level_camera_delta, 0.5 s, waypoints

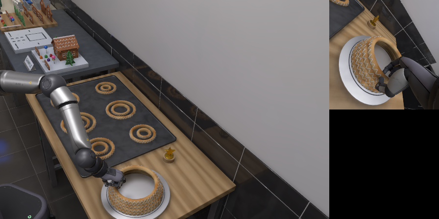R -112 953 758, 0 100 0, 99 0 15, 4, tips 14 26 90, 15 50 91, 5 37 54, -8 34 49. Base. Camera 1022, 5 60 80, 100 -9 0

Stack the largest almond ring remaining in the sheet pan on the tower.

R501498512500508500496t501507497i501493497m500501498r500501499 B500500500
